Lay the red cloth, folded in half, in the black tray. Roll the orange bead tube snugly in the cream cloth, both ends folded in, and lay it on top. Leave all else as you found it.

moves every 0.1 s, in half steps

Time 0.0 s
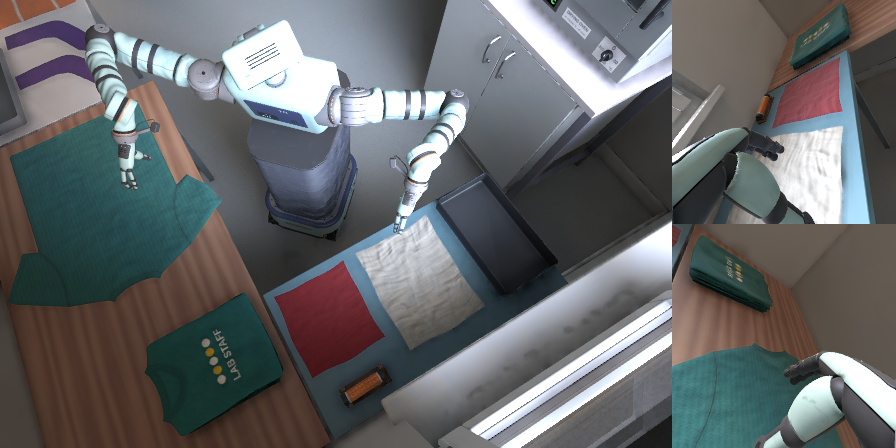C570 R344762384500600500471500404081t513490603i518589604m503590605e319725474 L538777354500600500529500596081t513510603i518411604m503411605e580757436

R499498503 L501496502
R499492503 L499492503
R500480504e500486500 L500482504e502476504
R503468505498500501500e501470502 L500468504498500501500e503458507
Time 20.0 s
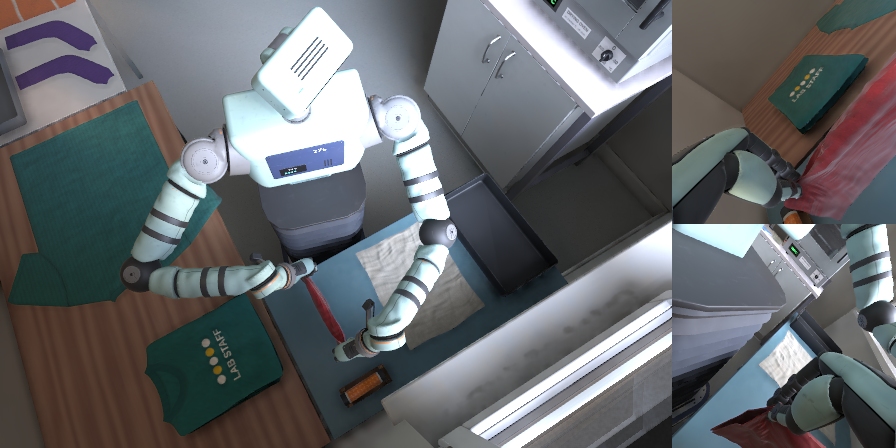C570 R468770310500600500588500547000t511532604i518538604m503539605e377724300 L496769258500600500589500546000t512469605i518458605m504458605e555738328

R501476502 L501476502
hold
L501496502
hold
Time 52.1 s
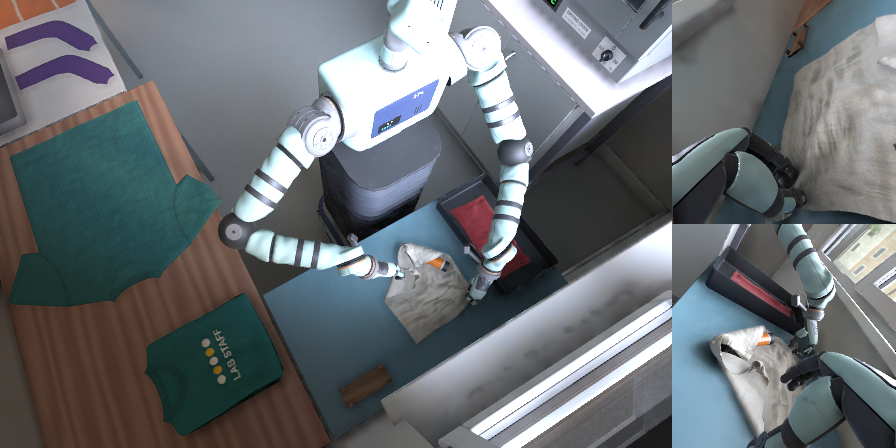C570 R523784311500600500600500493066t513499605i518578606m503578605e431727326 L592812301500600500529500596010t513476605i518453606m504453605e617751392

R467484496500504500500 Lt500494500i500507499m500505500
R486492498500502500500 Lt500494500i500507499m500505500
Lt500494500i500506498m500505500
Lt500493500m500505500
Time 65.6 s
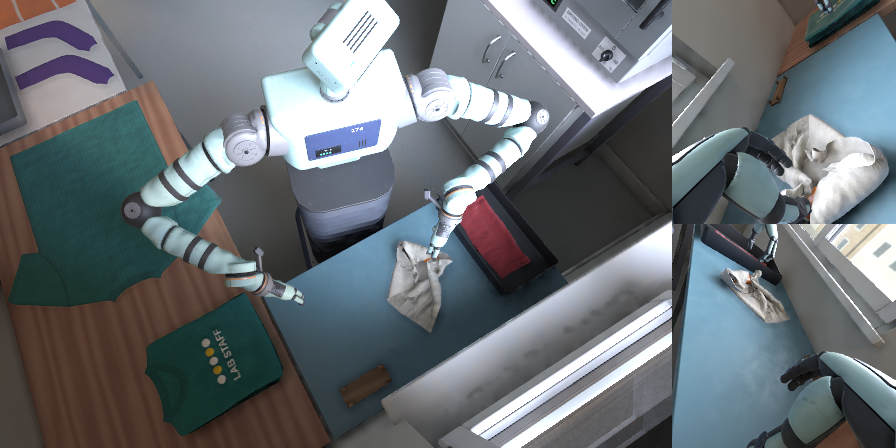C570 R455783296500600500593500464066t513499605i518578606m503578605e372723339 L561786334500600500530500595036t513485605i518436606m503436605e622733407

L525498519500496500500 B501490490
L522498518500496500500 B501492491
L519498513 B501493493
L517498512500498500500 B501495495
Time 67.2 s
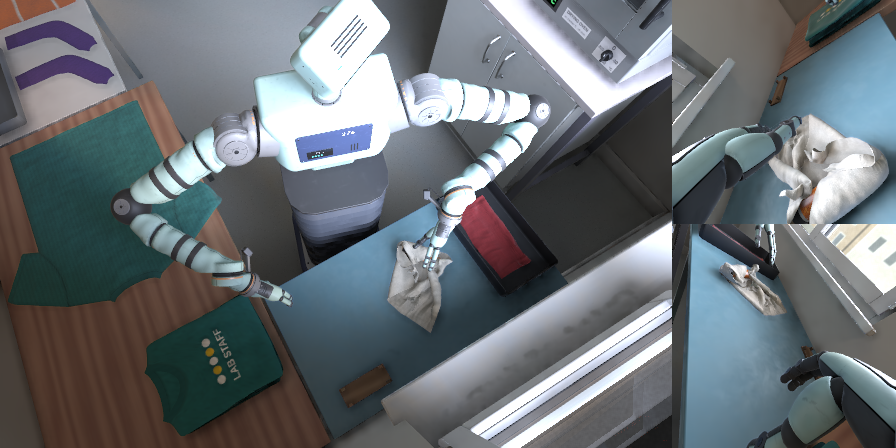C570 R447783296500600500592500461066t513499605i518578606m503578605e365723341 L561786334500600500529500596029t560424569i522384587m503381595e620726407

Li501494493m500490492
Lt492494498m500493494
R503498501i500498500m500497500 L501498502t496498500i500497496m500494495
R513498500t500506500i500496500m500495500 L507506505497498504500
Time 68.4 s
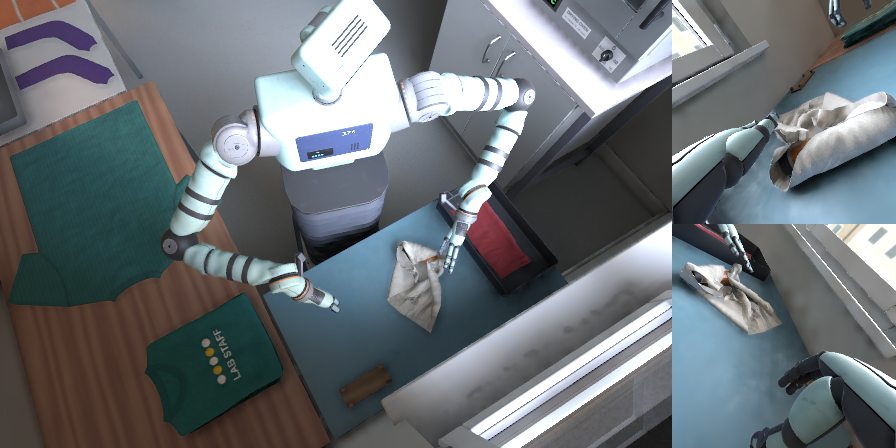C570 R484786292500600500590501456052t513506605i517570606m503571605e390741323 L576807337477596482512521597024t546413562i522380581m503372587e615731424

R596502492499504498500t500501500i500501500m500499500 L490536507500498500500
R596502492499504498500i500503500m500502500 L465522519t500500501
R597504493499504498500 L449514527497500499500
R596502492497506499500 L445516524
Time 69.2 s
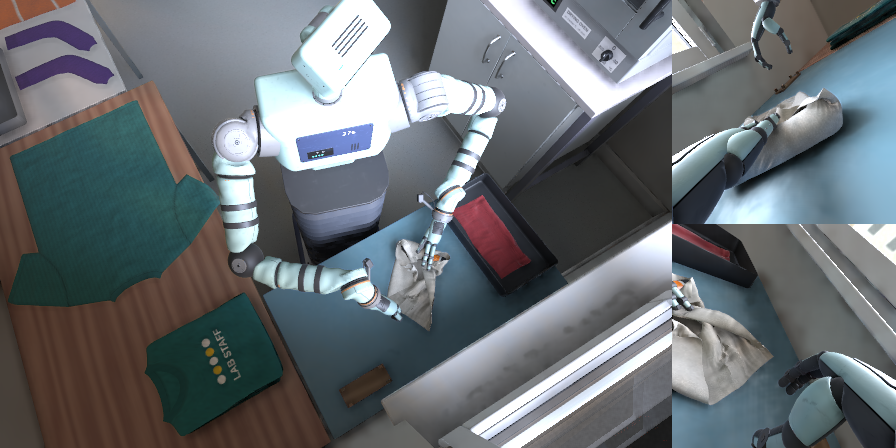C570 R524789287499600500587501451052t513507604i518571605m503572605e432748313 L561818342476595479511524596025t547413563i522380581m503370585e603749432

R575528490499504498500 L479514475494500501500m501502502
R572534492 L482510477496500502500t499499500
R567538492499502498500 L489508486498500501500m500501500
R565538493499504498500 L495506494t500500499m499500498
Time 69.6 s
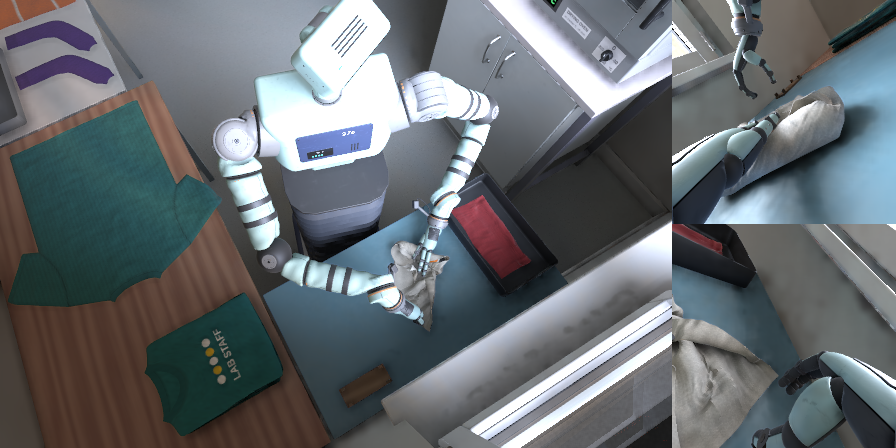C570 R543798285499600501586501448052t513507604i518571605m503572605e450748316 L557820336476594475511529595024t547413562i522380581m505372587e599755430

R561534493 Lt501500500m499500498
R544526494 Lt500500501m499500498
R527516496 Lm499499496
R510506497 Lm499500497
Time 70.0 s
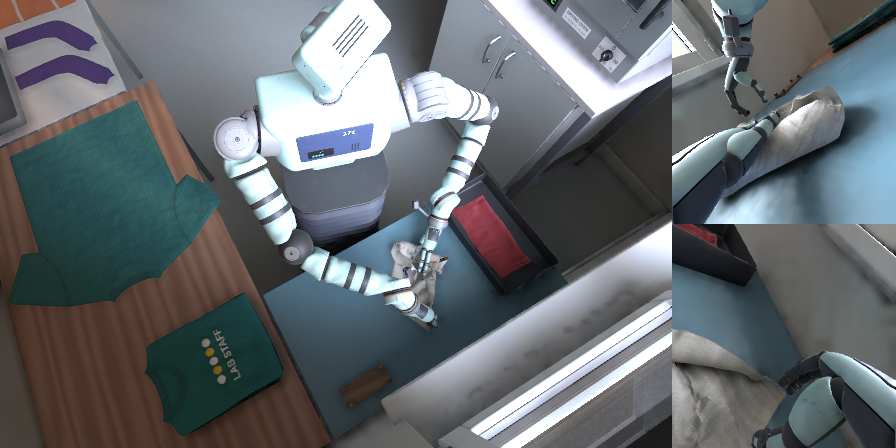C570 R552803284500600500585501448052t513507604i518571605m503572605e464745321 L557820336476594475511529595024t548413561i522380581m504372587e599755430

Re505492497 Lm499499495
Lm500499499
R497498499500502500500 Lt498501502m500498500
Lm500499500
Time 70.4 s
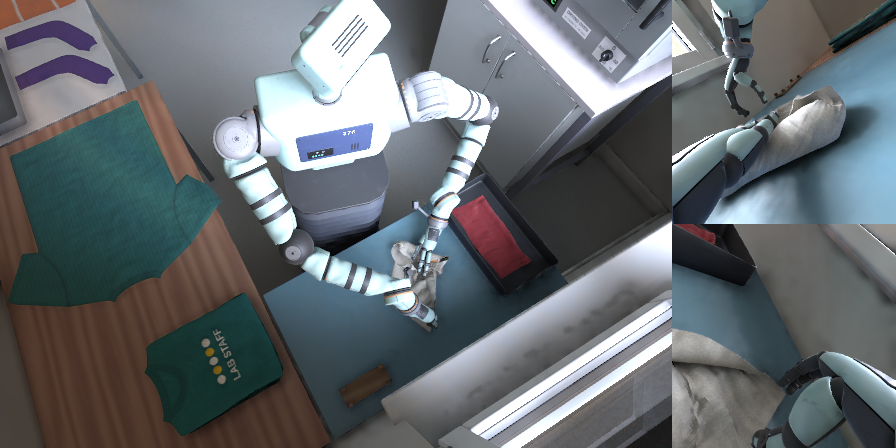C570 R552803284500600500585500447052t513507604i518571605m503572605e464744321 L557820336475594475511528595025t547412561i522380581m503370584e599755430

R498496501 Lm500501502
Lt500501502
Lt501502502
R496496500
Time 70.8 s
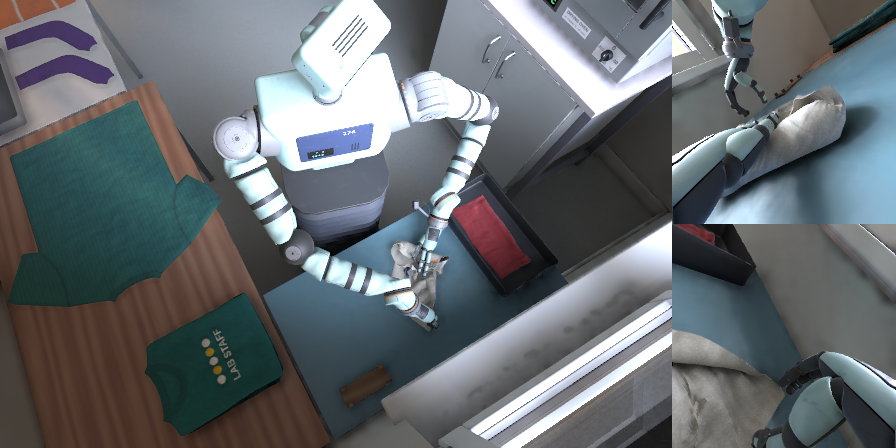C570 R552803284500600500585500447052t513507604i518571605m503572605e464744321 L557820336475594475511528595025t546413562i522380581m503371586e599755430

R494496501 Lt501501503
Lt503502502
R496498502
L499502503t499500502
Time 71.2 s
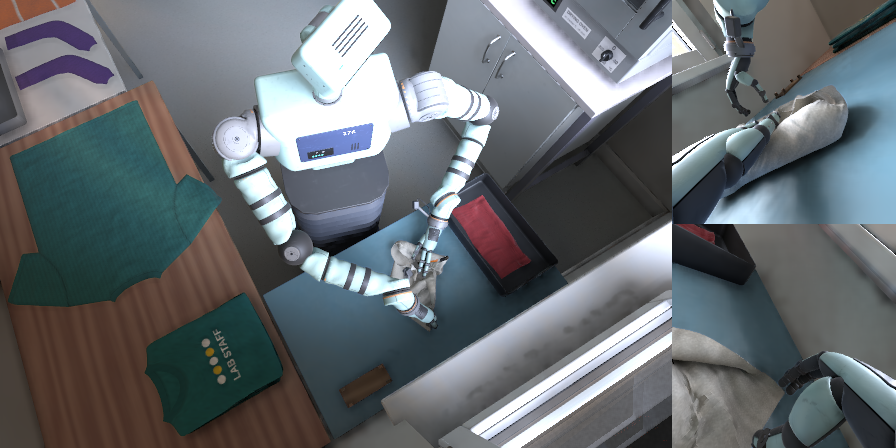C570 R551803284500600500585500447052t513507604i518571605m503572605e464744320 L557820336475594475511528595025t548414562i522380581m503371586e599755429

hold
R499500503
R498514505e504498500 Lt497500502
R499528507e507496501
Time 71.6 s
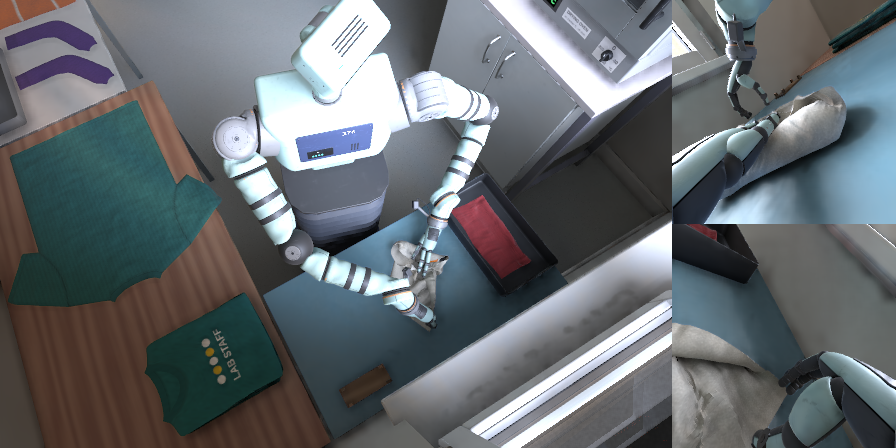C570 R551805284500600500585500447052t513507604i518571605m503572605e464744321 L557820336475594475511528595025t548413563i522380581m503371586e599755430

R499532507e511496504 Lt497500502
R499528507e512494506 Lt497500502
R497520504e511494504
R496510502e507496501
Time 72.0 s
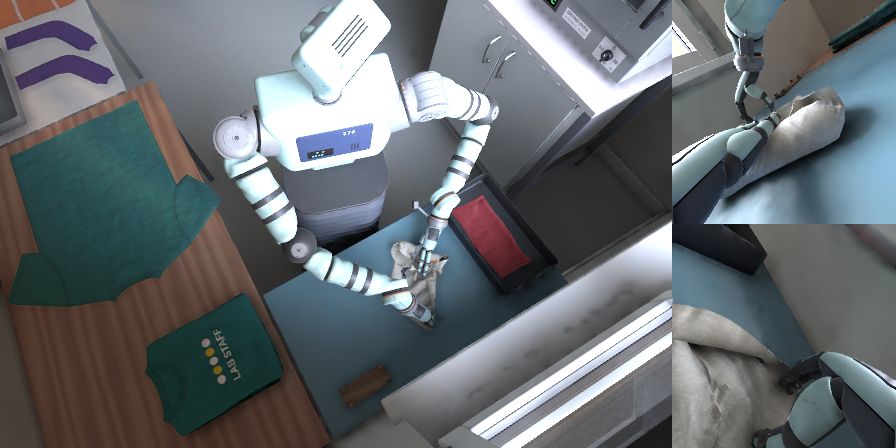C570 R551812285500600500585500447052t513507604i518571605m503572605e466743321 L557820336475594475511528595025t547413563i522380581m503371586e599755430

R495502498500504500500e501496497
R488500494500510500500e494494492 Lt498500501
R483500493500514500500e489492487
R480500490500518500500e488492488
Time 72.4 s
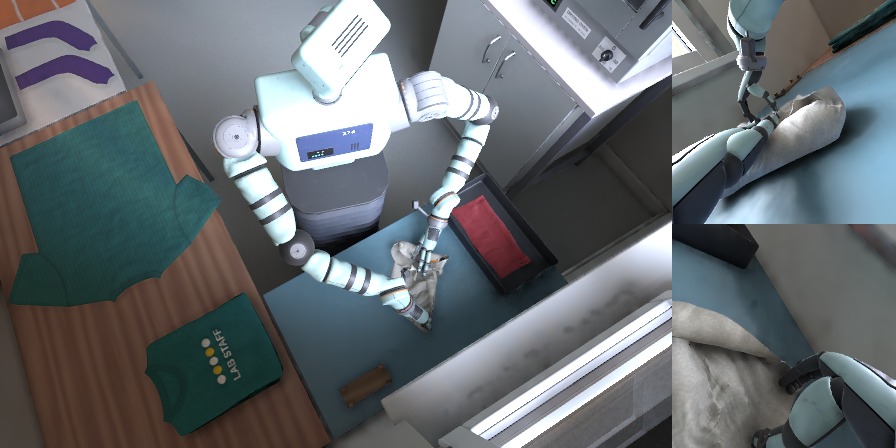C570 R550812284500600500581500442052t513507604i518572605m504572605e465742319 L557820336475594475511528595025t547413562i522380581m503371586e599755430

R478500491500520500500e487498491 Lt497500502
R478500491501520502500
R478500491501518502500m500499501
R480500490500518500500
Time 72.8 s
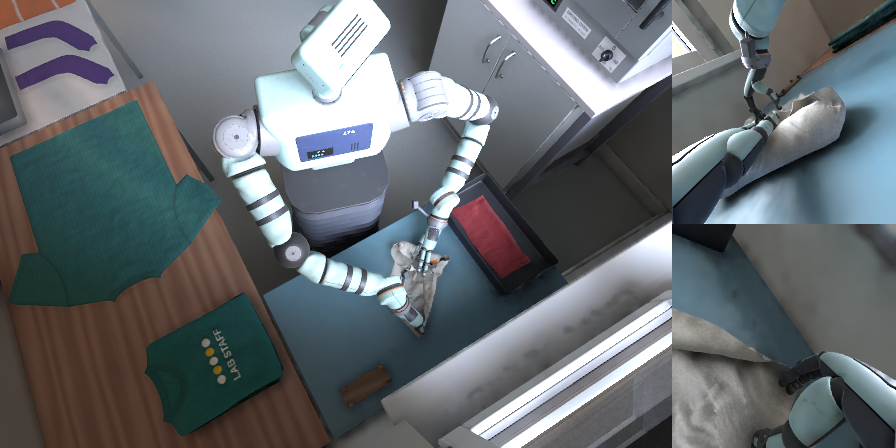C570 R545812282500600500571500430052t513507604i518572605m504572605e462742318 L557820336475594475511528595024t547413563i522380581m503371586e599755430

R483500493500516500500
R487494495501510502500
R493476499
R497458499500502500500m500501500
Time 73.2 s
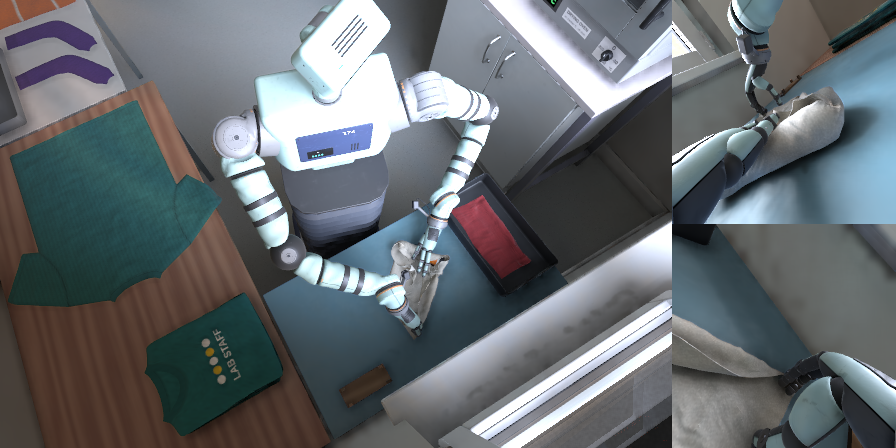C570 R543809281500600500567500426052t513507604i518572605m504571606e460742317 L557820336475594475511528595024t547413563i522380581m503371586e599755430

R498450501 Lt498500501
R499454503
R498474501
R498490501
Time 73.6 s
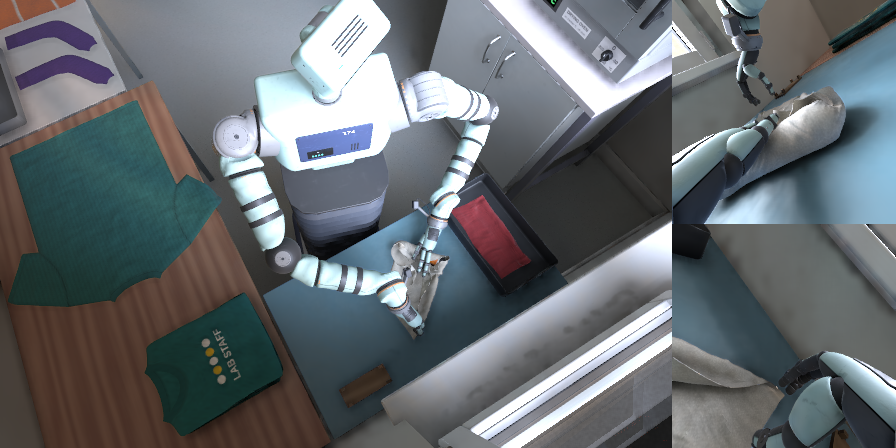C570 R543802281500600500566500425052t513507604i518572605m504572606e457739314 L557820336475594475511528595024t546413562i522380581m503371586e599755430

hold
hold
R487488500500496500500 L497502495499500498500
R473474500500490500500 L495504489497500499500
R454458502500484500500e442476468 L488504479494500501500
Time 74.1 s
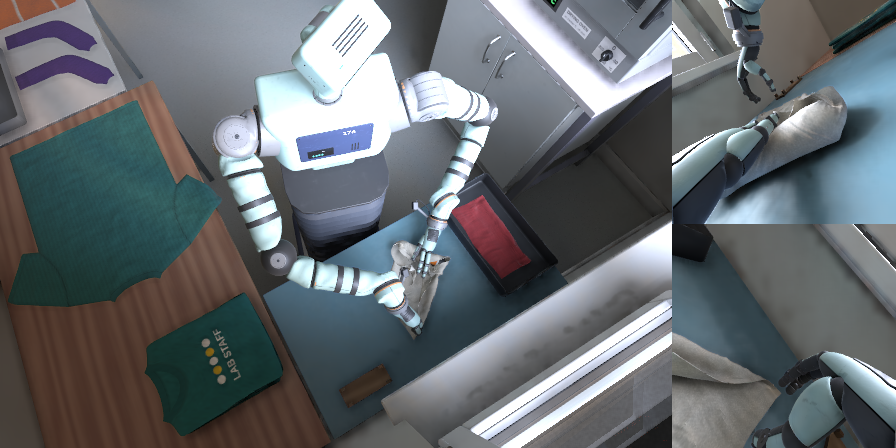C570 R542800281500600500568500427052t513507604i518572605m504572606e453738312 L557820335475593474511529595024t546413562i522380581m503371586e598756429

R436448502500478500500 L483506468492500502500
R419452506502472499500 L479506461490500503500
R408460511503468501500 L478506459489500501500
R401470516501466502500 L477506456488500499500
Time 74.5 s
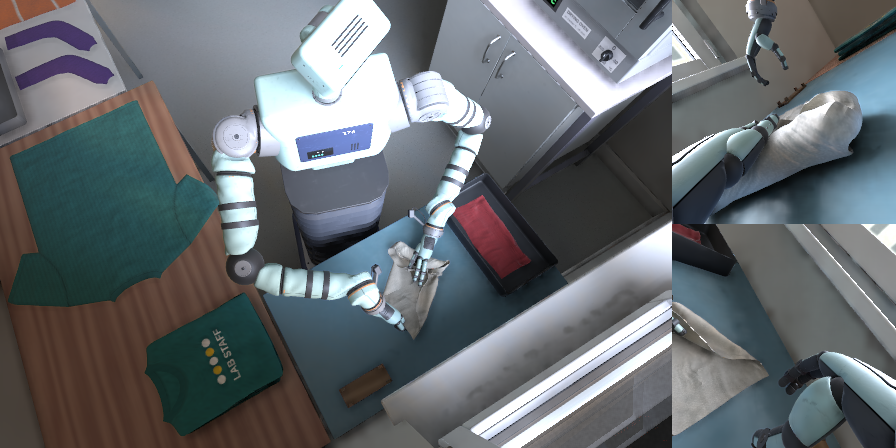C570 R524790282500600499582500443052t513507604i518572605m504572606e433732305 L552820327473591467510537592024t545413563i522380581m503371586e594762425

R398478518501464502500 L475506452489500501500
R396482519503462501500 L474504450492500502500
R396482519503464501500 L472504447t501500500
R400482517502466499500 L471506445
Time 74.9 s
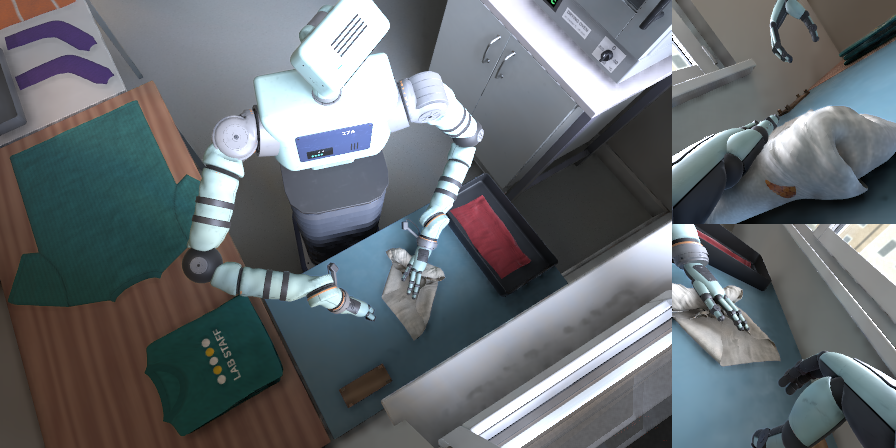C570 R502786286500600499594500467052t513507604i518572605m504572606e409725306 L546820316472589463510541591025t546413563i522380581m503371586e590768416

R408484517503468501500 L474506446497498499500
R431488513503474501500 L474508446
R457492507503484501500 L473504449t501500500
R479494503501492502500 L479490457
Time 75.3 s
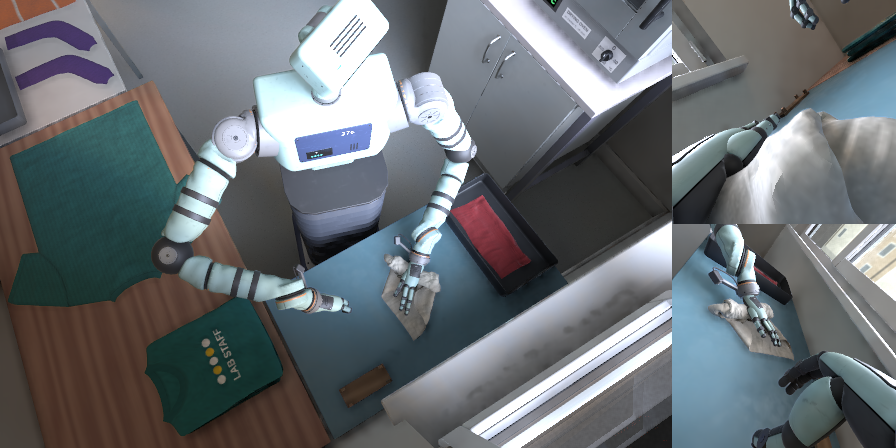C570 R486784289500600500599500485052t513507604i518572605m504572606e396719310 L540821304473589463510541591025t547413563i522380581m503371586e585772405

L484472468t501500499
R500496504500500500500 L491456482
L497444499
L509448524500500500500t499500500
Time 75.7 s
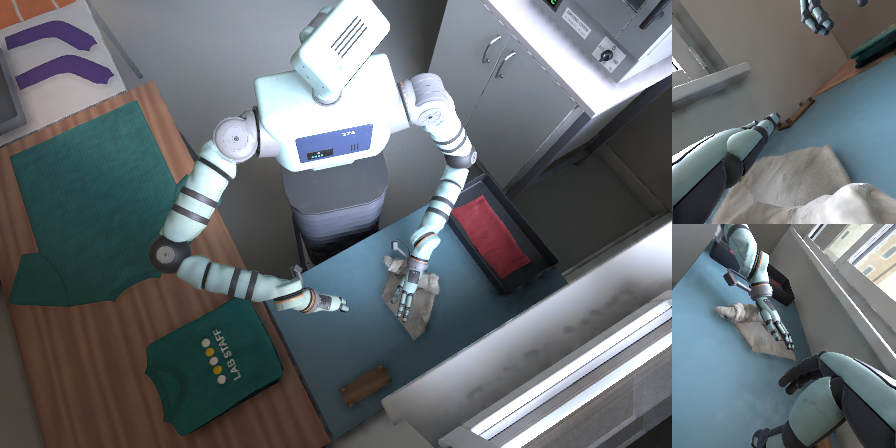C570 R486783289500600500599500486052t513507604i518572605m504572606e395718310 L538812299473588462509542590025t547413562i522380581m503371586e586772402

L523460547504500498500e542472533
L535474568506500499500e550464549
Re503494496 L542484582508500498500e547458566
L542486587508502498500e543452570
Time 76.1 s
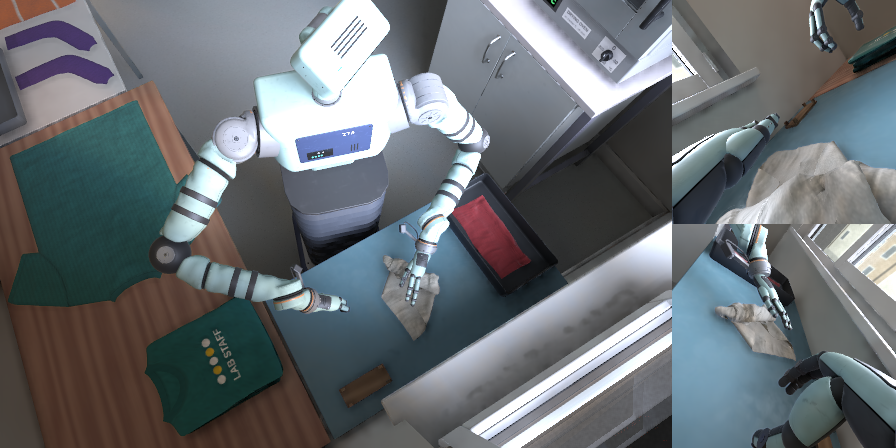C570 R486783289500600500599500486052t513507604i518572605m504572606e396718310 L545806313474590466510538592025t546413563i522380581m503371586e595765413

L539486581508502498500e537450564
L530492563506500499500e527460547
L517494541504500500500e517472530
L507496519
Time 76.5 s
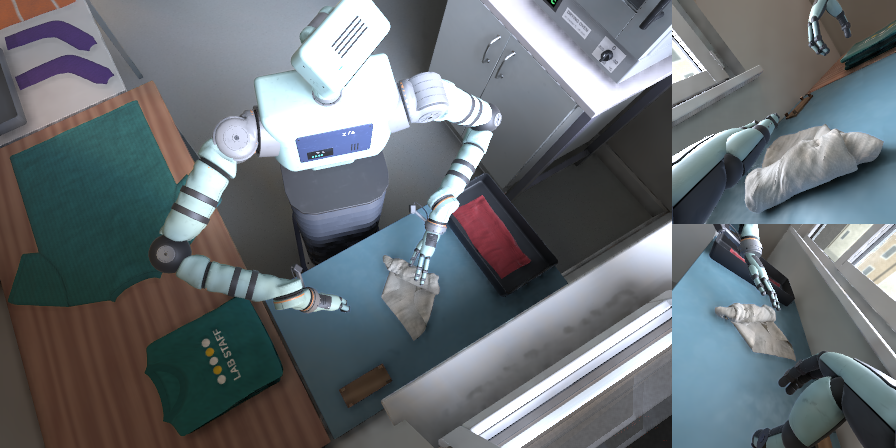C570 R486783289500600500599500486052t513507604i518572605m504572606e396718309 L552805327474592470510534594025t546413563i522380581m503371586e601756424

L503498505
L501498502
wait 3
R499498503 L498498501
L496498502
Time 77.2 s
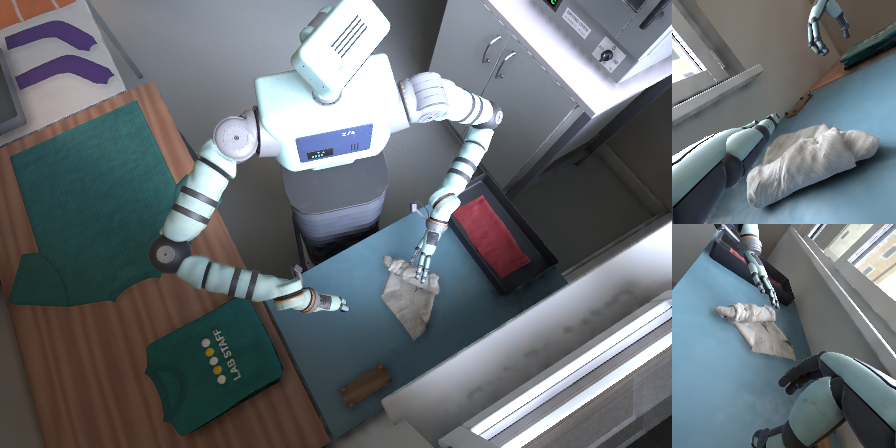C570 R486783289500600500599500486052t513507604i518572605m504572606e396717309 L552805327474592470511533594025t546413563i522380581m503371586e601755425

R499498503
hold
hold
L503506510
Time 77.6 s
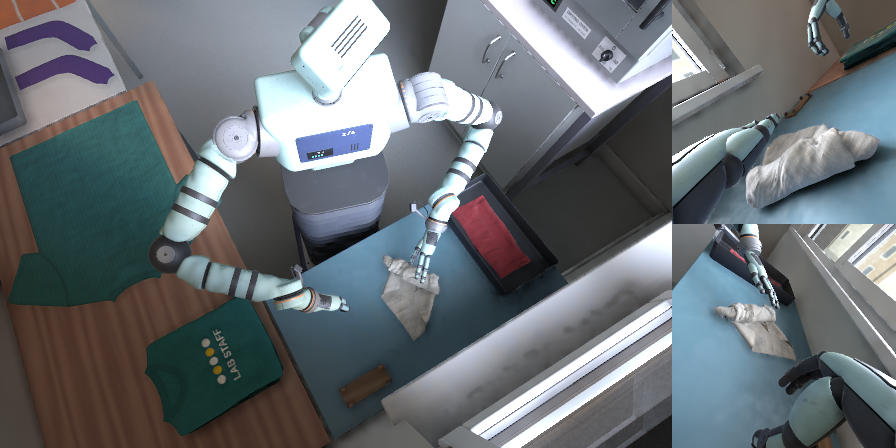C570 R486783289500600500599500486052t513507604i518572605m504572606e396718310 L552805328474592470511533594025t546413563i522380581m503371586e601755425

L504518518
L506530526500498500500
L507540528
L499542512
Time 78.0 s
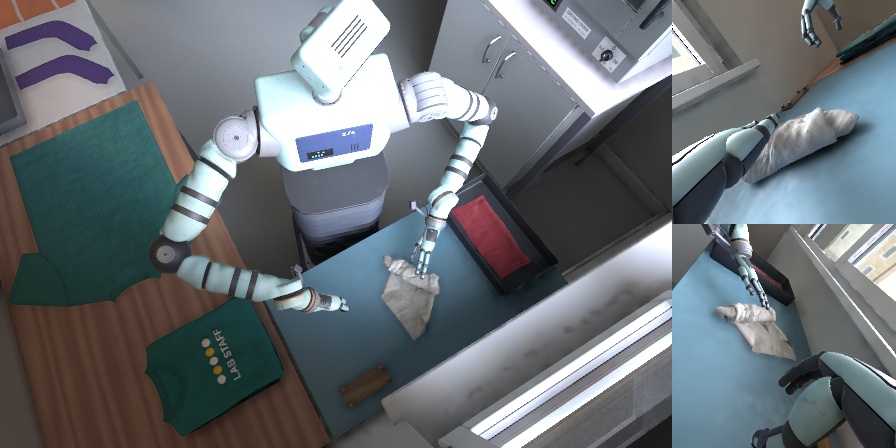C570 R486783289500600500599500486052t513507604i518572605m504572606e396718310 L554813332474592470510533594025t546413563i522380581m503371586e599756429

L492538493
L486530476497500499500
L482522467494500501500
L479516461494500501500
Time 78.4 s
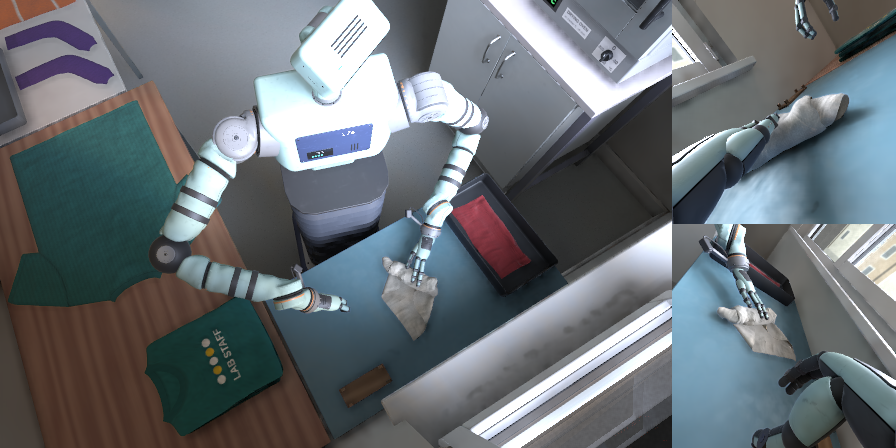C570 R486783289500600500599500486052t513507604i518572605m504572606e396718309 L550819326474591467510537592027t546413563i522379580m504368582e594762426

L477512458496500500500
L477508456496500502500
L476506454496500502500i500501501
L475504452497500499500t500500501i500500501m499504505
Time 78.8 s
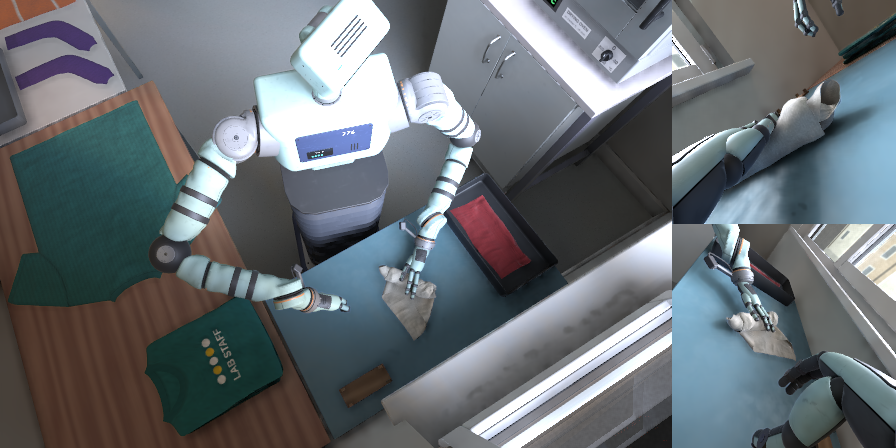C570 R486783289500600500599500486052t513507604i518572605m504572606e396718309 L545820316473589463509541591024t547412561i522380581m504370584e589768418

L473502449497498499500m500504505
L472502447m500502502
L472502447t499501503i500500499m500499499
L472500447499500498500t498501504i500499498
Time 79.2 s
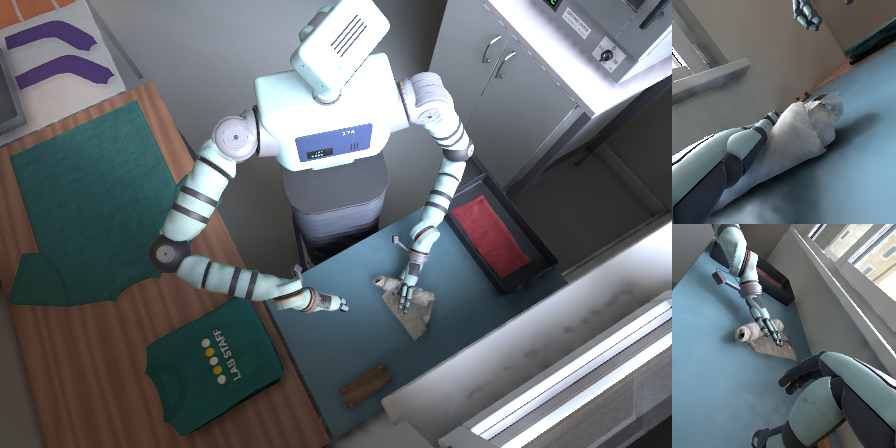C570 R486783289500600500599500486052t513507604i518572605m504572606e396718309 L540820306473588461508542590023t548412560i522379582m503373587e584773408

L472500447t499502504i500500499
L472502447t499501503
L472506447t500501502i500501501
L472506447
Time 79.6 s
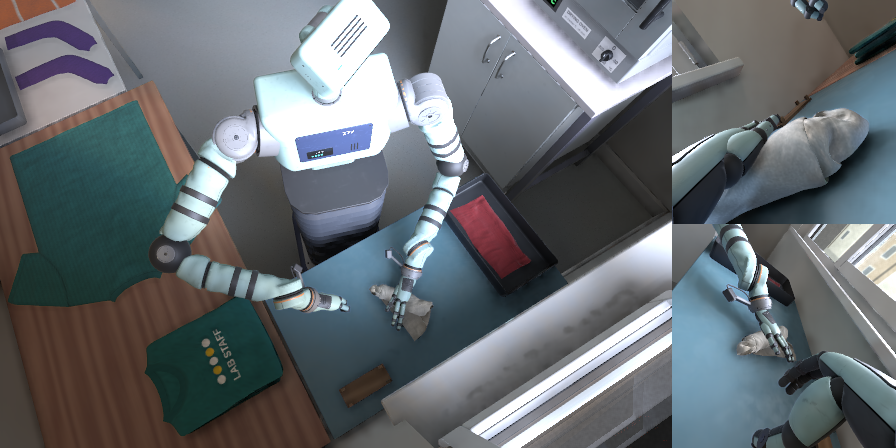C570 R486783289500600500599500486052t513507604i518572605m504572606e396718309 L533819292472588461509542590025t546413564i522380581m503371586e579775396

L472508447t501501501
L471508445
L473506449t501500500
L477494456t501500499
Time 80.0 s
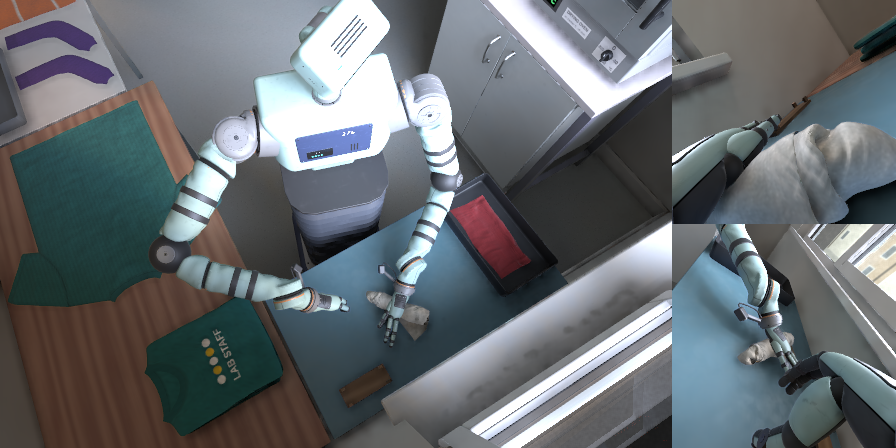C570 R486783289500600500599500486052t513507604i518572605m504572606e396718309 L527819280473589462509541591026t547414565i522380581m503371586e573775384

L482480467t501500499
L489460481e501492479
L497446499t499499499e519490493
L511450523500500500500e529492515
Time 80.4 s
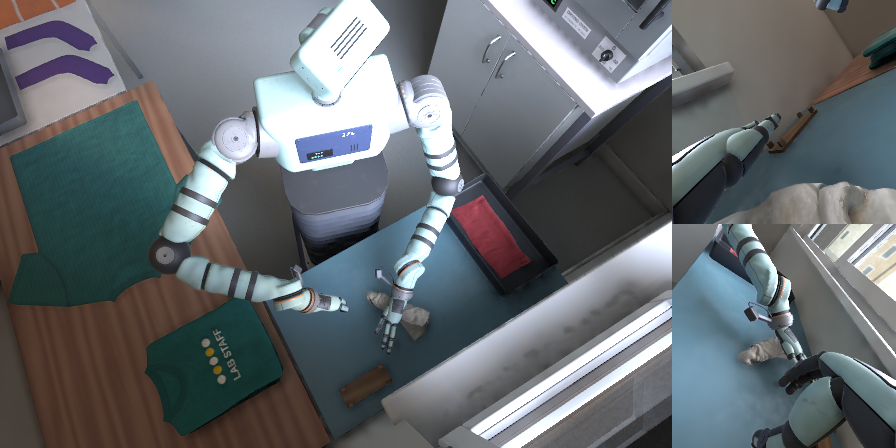C570 R486783289500600500599500486052t513507604i518572605m504572606e396717310 L526811277473588461509542590025t547413563i522380581m503371586e573774380

L522462550504500500500t499499499e537494535
L532474571506500499500e545494556
L539486586508500498500
L540492592508500498500
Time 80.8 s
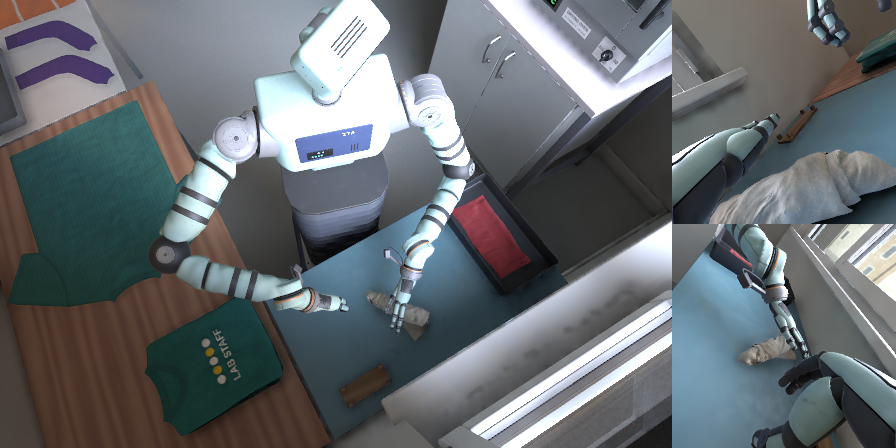C570 R486783289500600500599500486052t513507604i518572605m504572606e396718310 L533806294474590466509537592024t546413563i522380581m503371586e583773392

L537492586508502498500
L529494564506502499500
L518496542504500500500
L508498521
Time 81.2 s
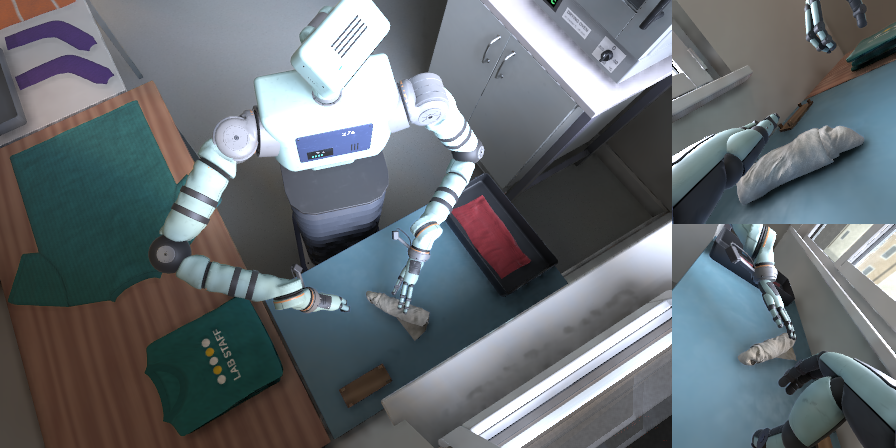C570 R486783289500600500599500486052t513507604i518572605m504572606e396718310 L539805306475592469510534594024t546413563i522380581m503371586e590769404

L502498508
hold
hold
L496510500500498500500
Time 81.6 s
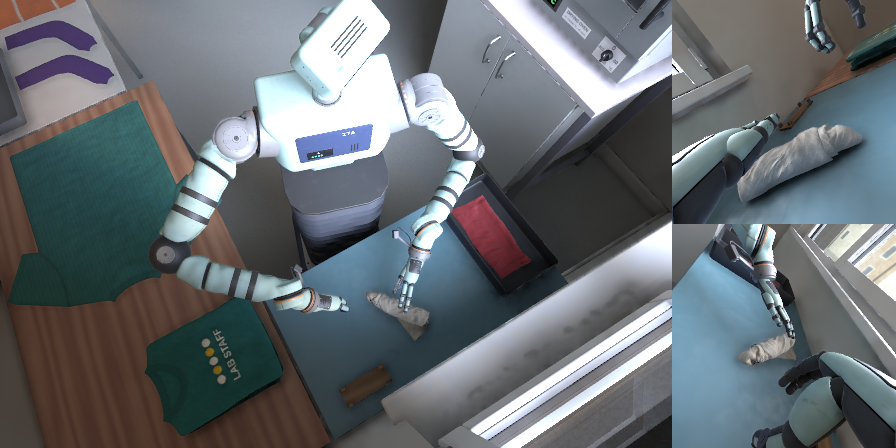C570 R486783289500600500599500486052t513507604i518572605m504572606e396718310 L539806306475592470509534594024t546413563i522380581m503371586e590769405

L492524497500496500500
L488536494500494500500
L487546491500492500500
L486542485
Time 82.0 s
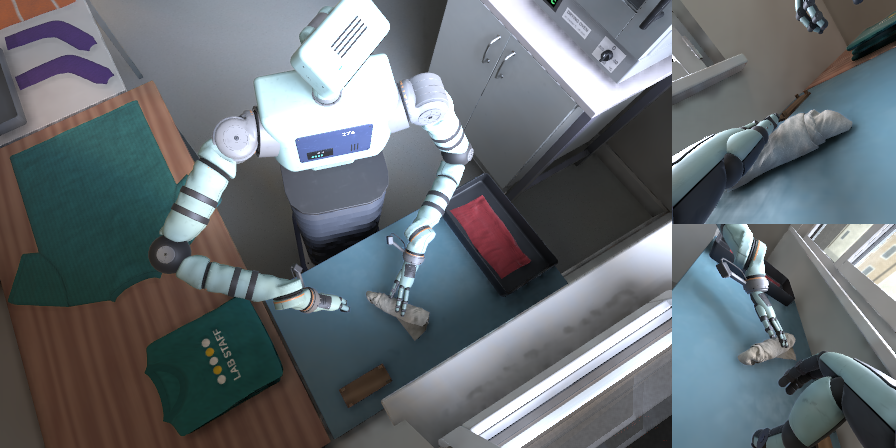C570 R486783289500600500599500486052t513507604i518572605m504572606e396718310 L537814305476592469505533594024t546413563i522380581m503371586e583773405

L485532478497498499500
L483520468496500500500
L482514462496500500500
L483508459496500502500
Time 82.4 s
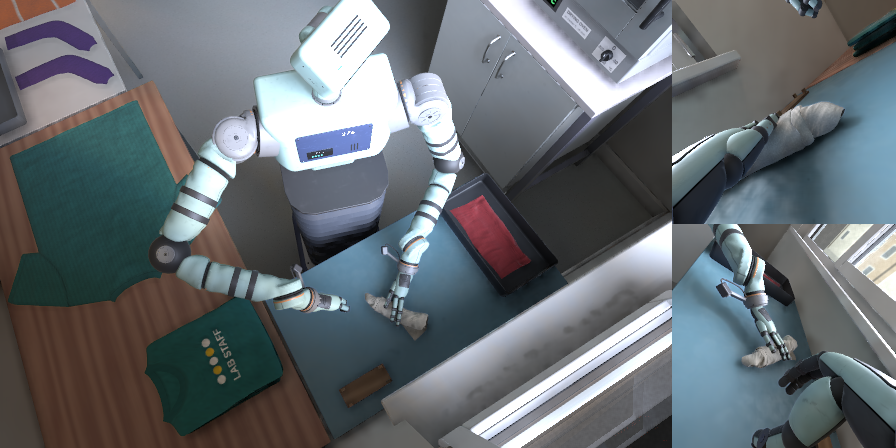C570 R486783289500600500599500486052t513507604i518572605m504572606e396717310 L533819298476591466505536593025t546412562i522380581m504369583e577776400

L483502459498500501500m500503504
L485490465m500503504
L490476474499500498500m500503503
L493458486
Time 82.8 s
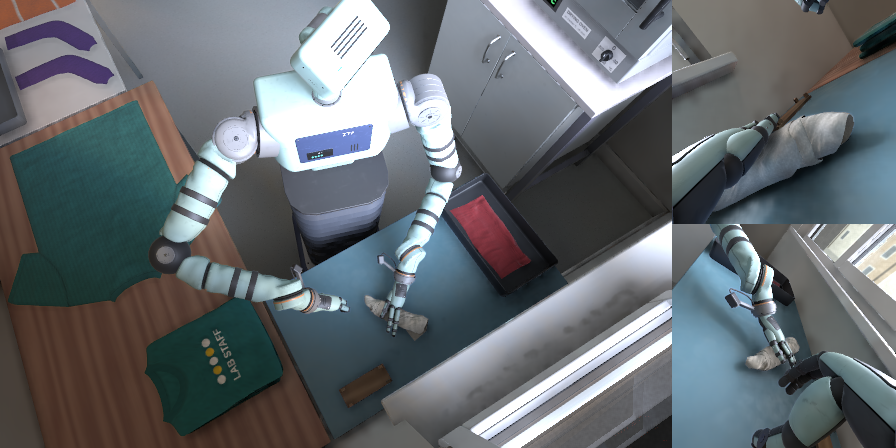C570 R486783289500600500599500486052t513507604i518572605m504572606e396718310 L529816289476590464505538592024t547413562i522380581m504373587e574777392

L497444495501502497500m500499499
L502444495508508494500
L505450491514514489500e550464447
L506456488517516485500e550454434
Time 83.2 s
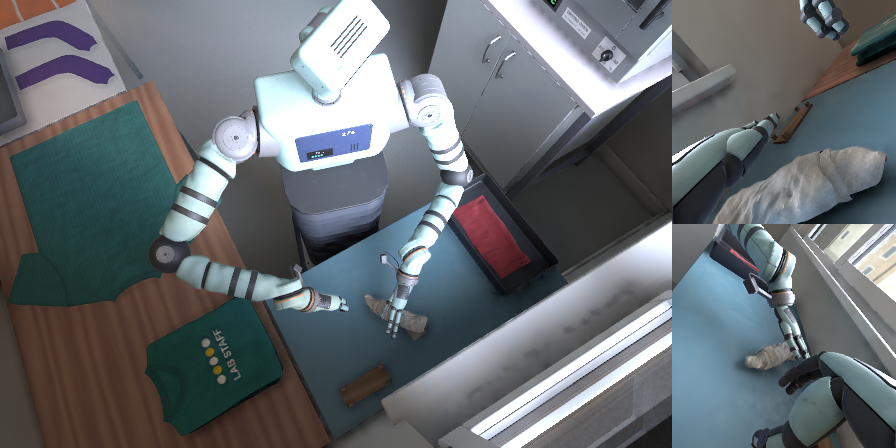C570 R486783289500600500599500486052t513507604i518572605m504572606e396718310 L530805288480594473514530594025t546413563i522380581m504371586e581772386

L505460487520518482500e542450431
L505460487522520481500e532448429
L506458488522522481500
L506460488520520482500
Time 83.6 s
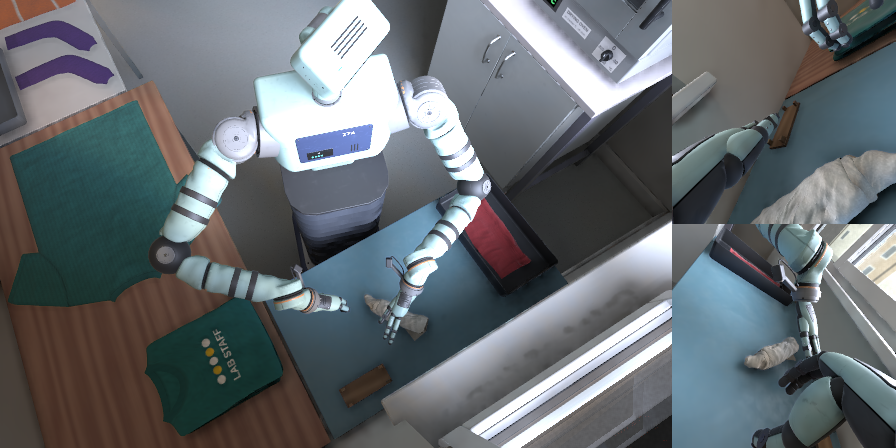C570 R486783289500600500599500486052t513507604i518572605m504572606e396717310 L531798285490599488529514594025t546413563i522380581m504371586e588761371

L504464489518518482500
L503472492514514487500
L503480496510508493500
L500488500505504497500
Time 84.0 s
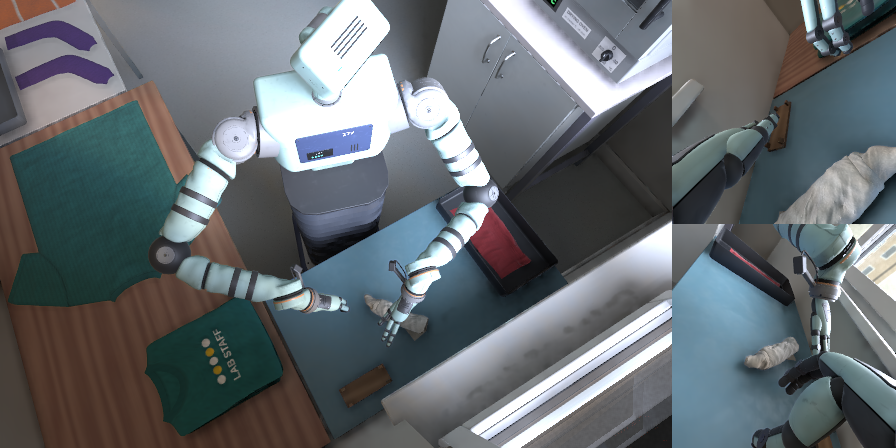C570 R486783289500600500599500486052t513507604i518572605m504572606e396717310 L532793284499600499540501592025t546413563i522380581m504371586e590753362

hold
hold
hold
Lt503502501i500501502
Lt516516510i499508509m500505505
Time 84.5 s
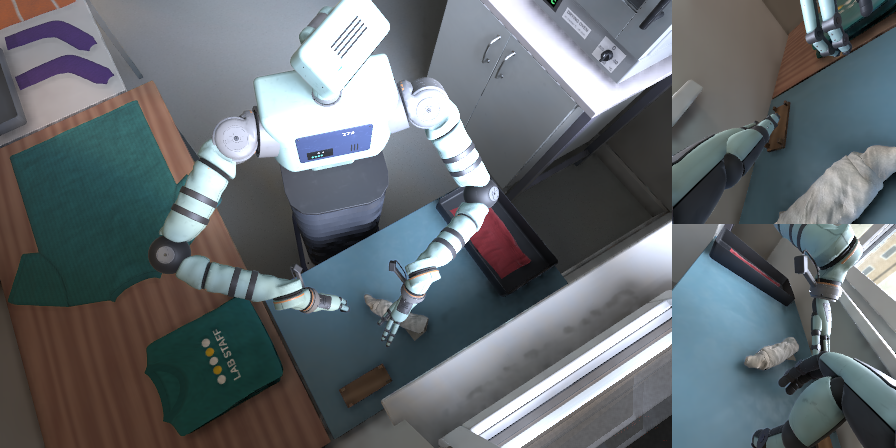C570 R486783289500600500599500486052t513507604i518572605m504572606e396717310 L532793284500600500541500591025t548414563i522380582m504371586e590753361

Lt518540525i497515514m500516512
Lt500564537i496522517m500529517
Lt464577533i497522514m500530513
Lt451562519i498517510
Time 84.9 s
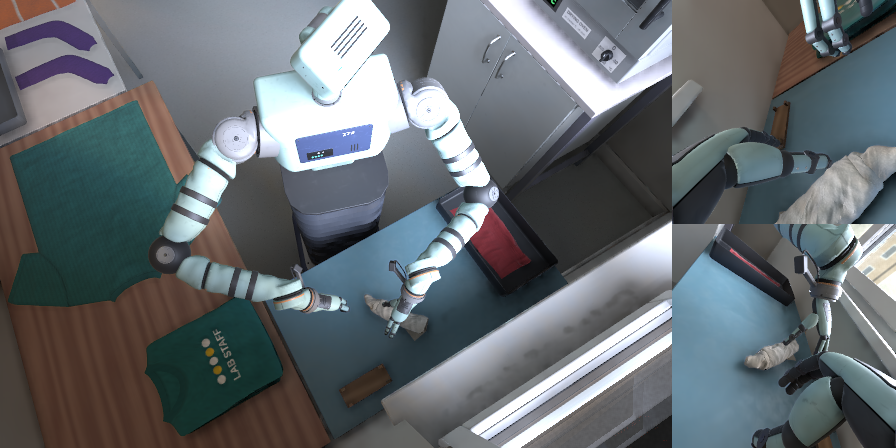C570 R486783289500600500599500486052t513507604i518572605m504572606e396717310 L532793284500600500541500591060t554472600i519401600m504398603e590753361

Lt464536505m500512503
Lt484518497m500506501
Lt491508497
L501502502t494496500i500504501m500506500
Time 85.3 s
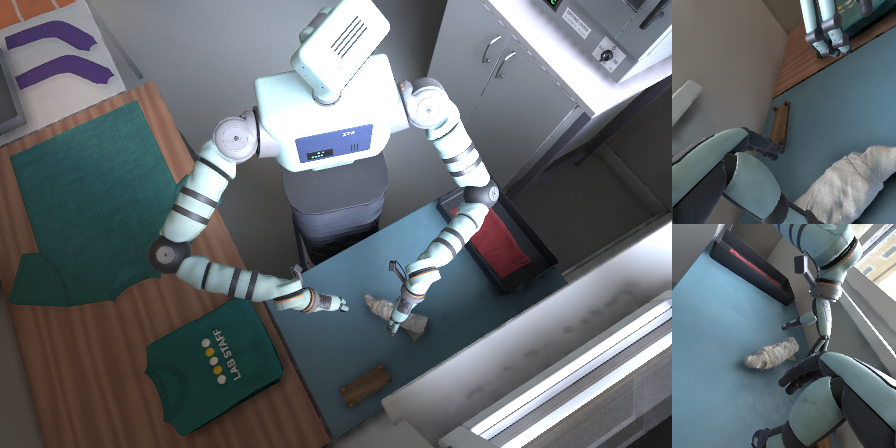C570 R486783289500600500599500486052t513507604i518572605m504572606e396717310 L532793283500600500541500591081t515509603i518413605m504410605e590753361

L502512504t496492501i500505501
L503526505t498491501i500504500m500505500
L505540506i500500499m500505500
L504548505t500496500i500497499m500505500
